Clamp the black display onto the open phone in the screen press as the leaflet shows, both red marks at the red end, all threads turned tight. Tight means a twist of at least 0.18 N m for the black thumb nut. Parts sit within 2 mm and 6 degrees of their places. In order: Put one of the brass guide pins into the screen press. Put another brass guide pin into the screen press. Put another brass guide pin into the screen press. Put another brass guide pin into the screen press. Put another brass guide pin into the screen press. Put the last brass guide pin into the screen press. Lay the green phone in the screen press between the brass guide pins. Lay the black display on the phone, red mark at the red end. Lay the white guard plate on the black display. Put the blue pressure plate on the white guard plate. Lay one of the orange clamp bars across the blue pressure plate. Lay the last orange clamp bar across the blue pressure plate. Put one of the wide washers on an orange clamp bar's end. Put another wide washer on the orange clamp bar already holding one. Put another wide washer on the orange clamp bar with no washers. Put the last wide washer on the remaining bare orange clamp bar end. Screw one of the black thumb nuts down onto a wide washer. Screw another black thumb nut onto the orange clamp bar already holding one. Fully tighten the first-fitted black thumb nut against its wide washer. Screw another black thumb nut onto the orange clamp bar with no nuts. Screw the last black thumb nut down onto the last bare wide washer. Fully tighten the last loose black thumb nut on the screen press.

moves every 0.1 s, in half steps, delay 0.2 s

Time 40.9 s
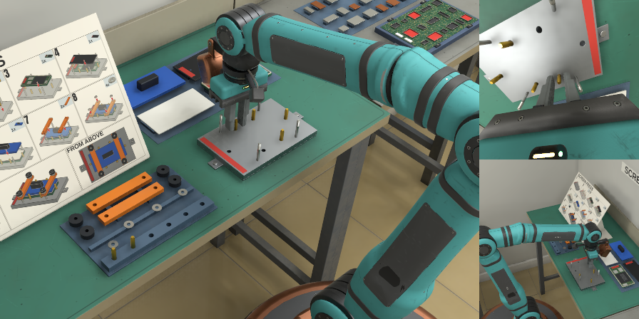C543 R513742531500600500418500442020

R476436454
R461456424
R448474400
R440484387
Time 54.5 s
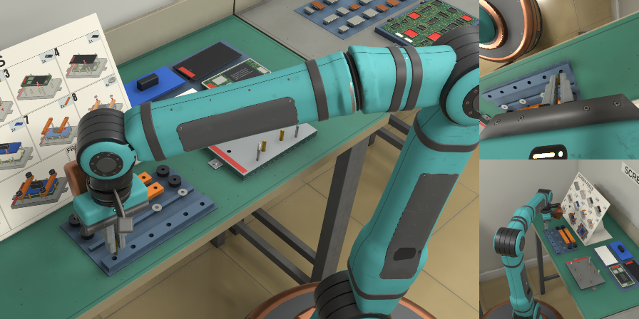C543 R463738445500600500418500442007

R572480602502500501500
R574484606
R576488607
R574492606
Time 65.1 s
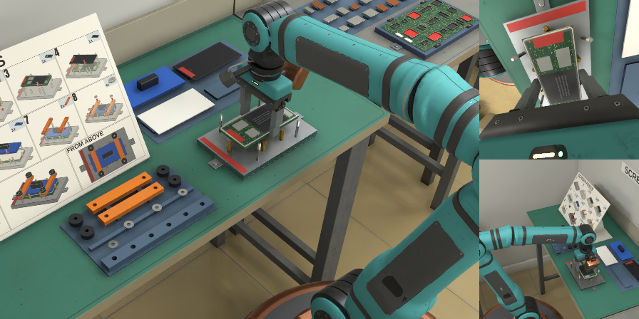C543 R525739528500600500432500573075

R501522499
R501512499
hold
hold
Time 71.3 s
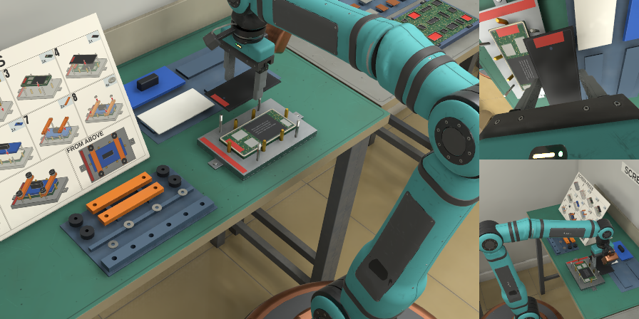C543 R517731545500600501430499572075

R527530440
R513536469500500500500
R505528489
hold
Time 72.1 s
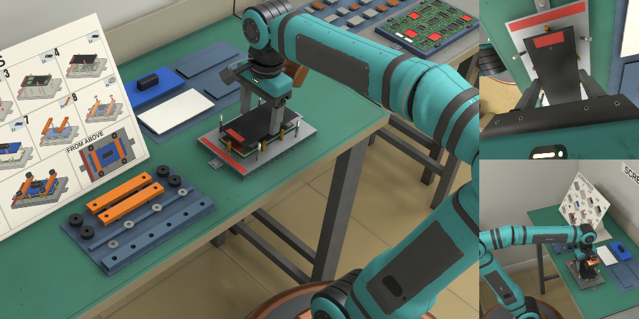C543 R525737528500600500431500573075

R501506499
R500510497
R500516497
R501518499
R501520499
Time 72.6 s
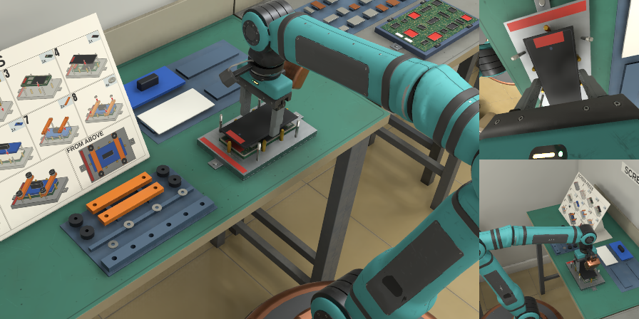C543 R525739528500600500431500573075

R501518499
R501516499
hold
hold
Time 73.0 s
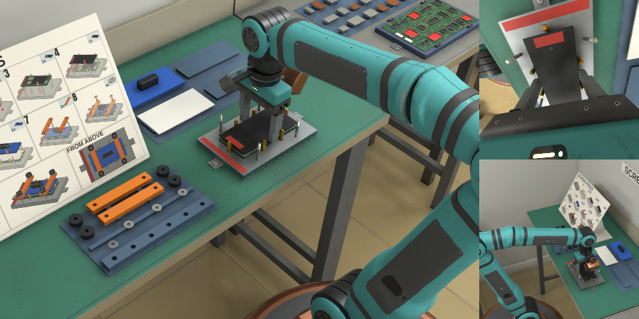C543 R525742528500600500431500573075

hold
hold
R501498499500500500510
hold
hold
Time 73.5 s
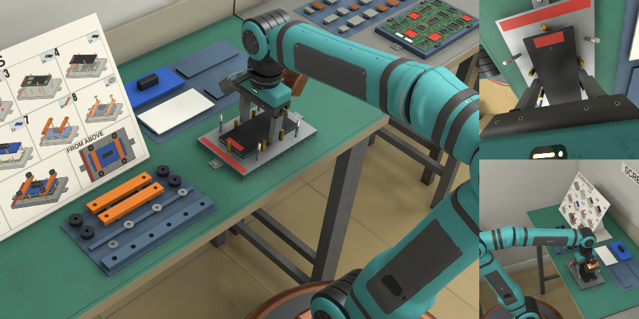C543 R525743528500600500431500573075

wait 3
R499480499
R497460500
R479440508
R457432517
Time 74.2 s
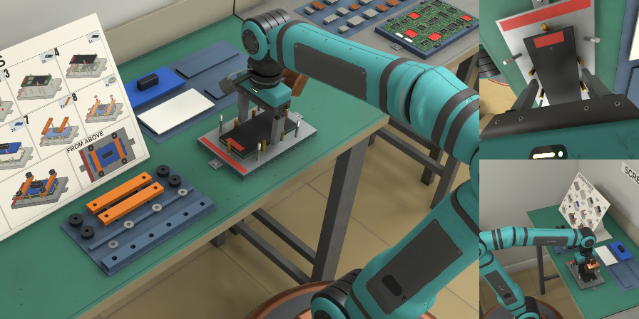C543 R525743528500600500431500573085

R424442530
R402458540
R385478546
R378494547
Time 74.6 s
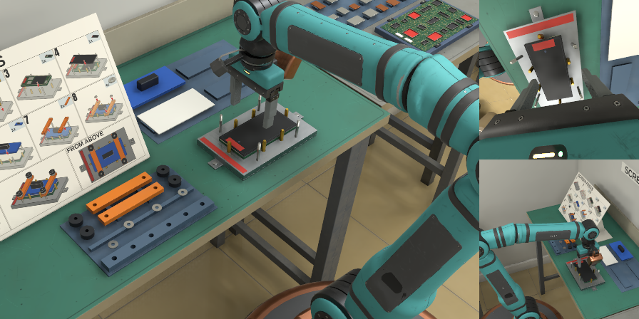C543 R519733531500600500431500573085

R378508547
R382520546
R394536543
R408550537
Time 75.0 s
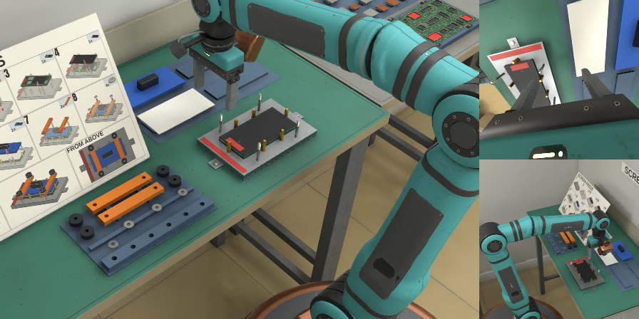C543 R499731539501600500431500573085

R440556523
R468550511
R490532502
hold
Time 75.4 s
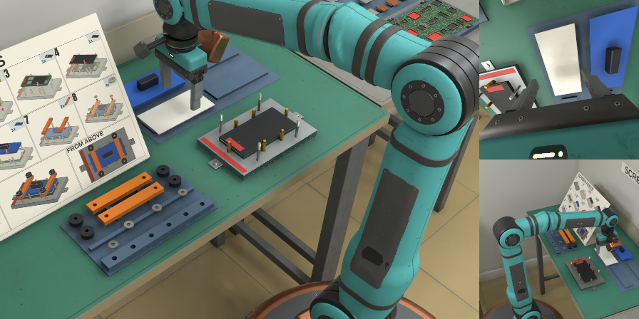C543 R482738546501600500431501573085

hold
R503500500
hold
hold
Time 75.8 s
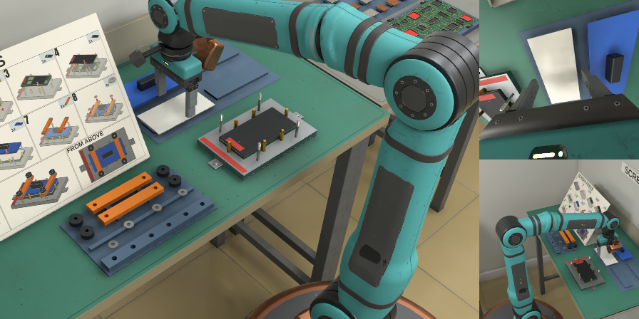C543 R481743546500600500431500573085

hold
R501506499
R503516500
R503522500
R503522500
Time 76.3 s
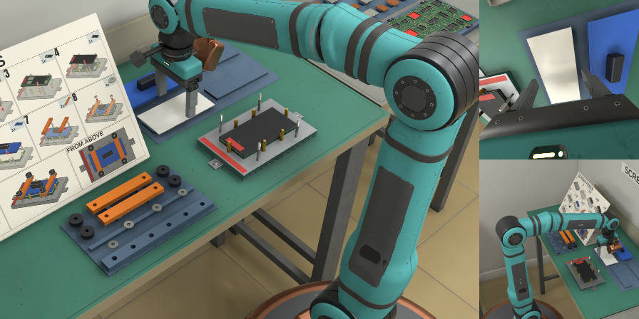C543 R481743546500600500431500573085

R501514499
hold
hold
R501498499500500500487
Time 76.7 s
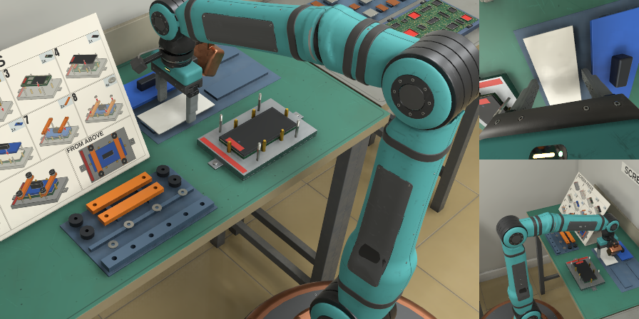C543 R481747546500600500431500573085

hold
hold
hold
R501498499500500500496
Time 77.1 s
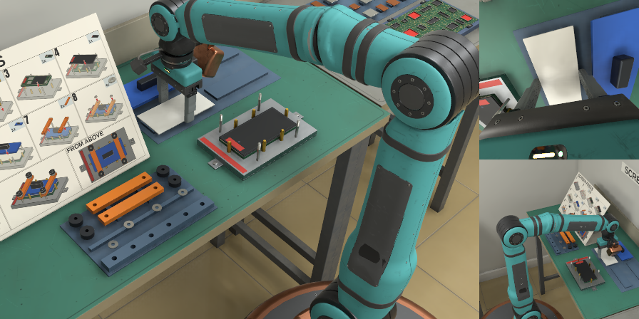C543 R481747546500600500431500573075

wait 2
R503480500
R508460497
R528438488
R552426477
R578426467
R596436459
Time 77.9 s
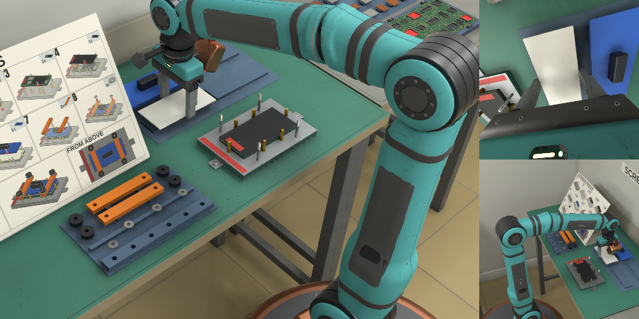C543 R483742546500600500431500573075

R609452455
R615464451
R617478451
R617490451
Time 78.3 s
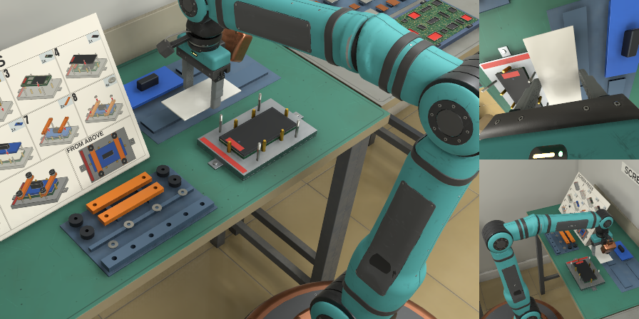C543 R497731540500600500431500573075

R609512454
R595532461
R564544473
R534544485
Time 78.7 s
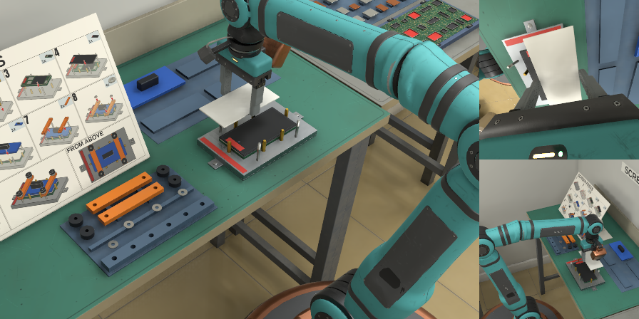C543 R517729532499600500432500573075

R511530494
hold
R501504499
hold
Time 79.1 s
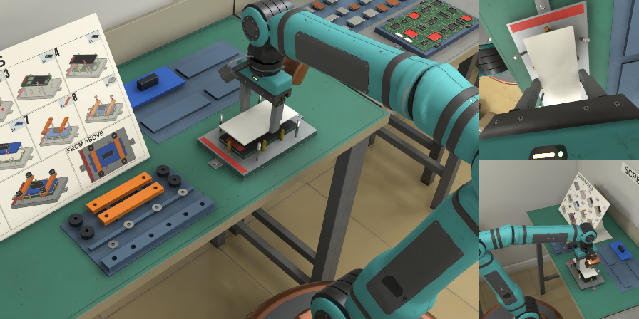C543 R525737528500600500431500573075

R501498499
hold
R501498499
R501502499
R503508497
R501514499
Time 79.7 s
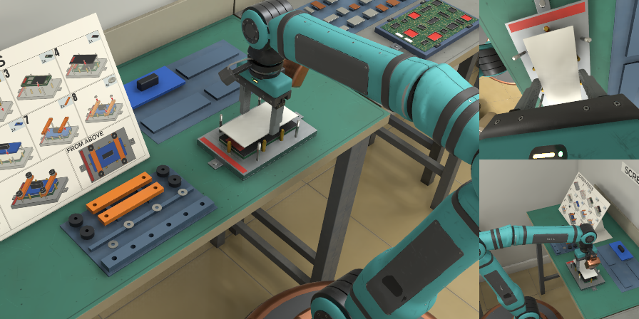C543 R525737528500600500431500573075

R501520499
R501524499
R501520499
R501512499
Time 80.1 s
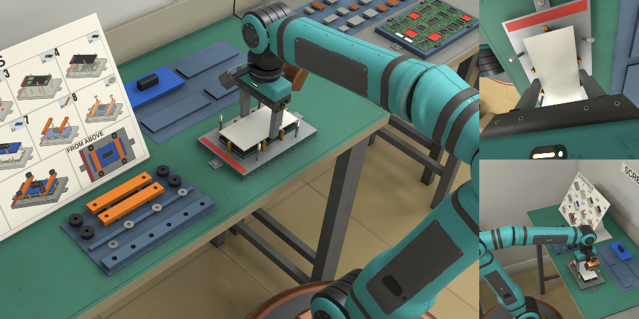C543 R525740528500600500431500573075

hold
hold
hold
R501498499500500500510
hold
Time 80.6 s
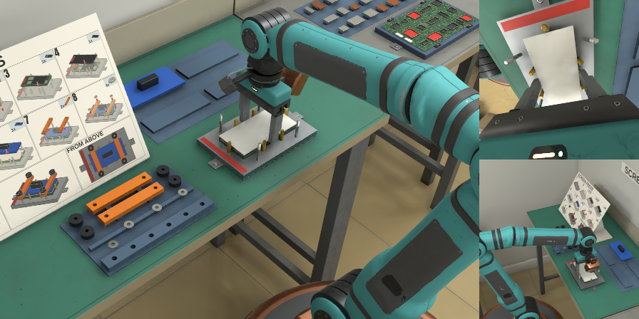C543 R525743528500600500431500573075

hold
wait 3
R500478497
R496458502501500501460
R472448515501500501460
